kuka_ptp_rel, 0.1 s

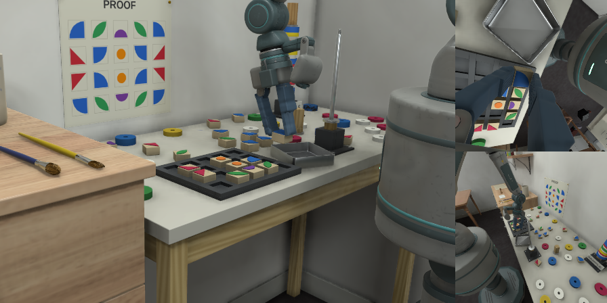R joints -8 36 127 6 34 -82, 375 60 92, -30 2 -96, -95 9 30, 32. Torso joints 229. Base. Camera -150 1013 348, 56 -78 -28, -80 -59 4

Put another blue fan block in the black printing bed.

PTP_REL {A1 -1.00, A2 0.81, A3 0.54, A4 1.16, A5 -1.60, A6 0.01}
GRIP(0.9)
